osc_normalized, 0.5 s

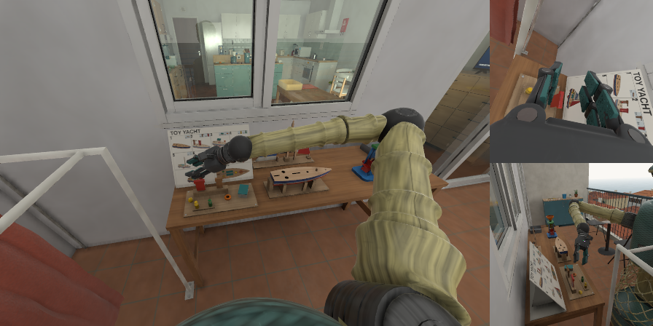R 673 -75 211, 54 65 -53, 84 -34 43, 43. Camera 128 -39 621, 72 -35 -60, -43 -90 0

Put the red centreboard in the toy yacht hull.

[0.185, -0.020, -0.218, -0.215, 0.480, 0.003, 0.24]
